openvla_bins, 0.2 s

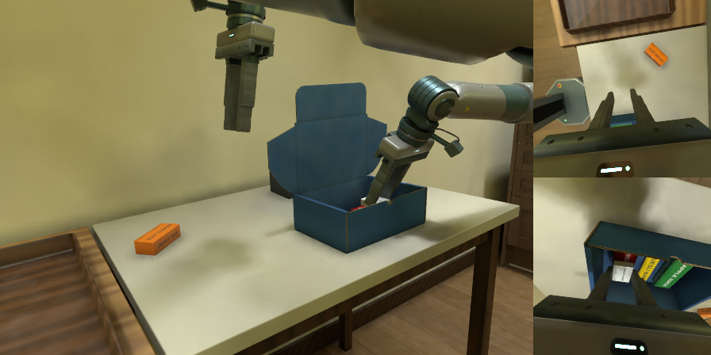R 262 49 862, -23 78 58, -81 19 -56, 43. L -54 -97 670, -9 99 14, -55 -17 82, 38. Base. Camera 322, -6 -97 -24

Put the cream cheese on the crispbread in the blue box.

128 134 130 128 128 128 80 128 128 128 128 128 128 76 128 128 128
